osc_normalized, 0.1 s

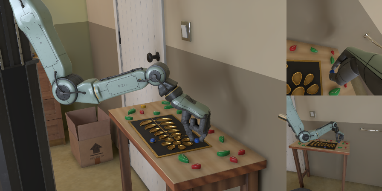R 627 235 64, 1 0 -100, 94 33 1, 3, tips 20 39 148, 22 71 150, 8 53 78, -13 50 69. Base. Camera 1218 -773 575, -60 74 -29, 79 61 -7

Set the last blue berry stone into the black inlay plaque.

[-0.105, 0.117, -0.002, -0.001, 0.001, -0.056, 1.00, 0.000, 0.000, 0.000, 0.000, 0.000, 0.000, 0.000, 0.000, 0.000, 0.000, 0.005, -0.009, 0.000, 0.000, 0.000]
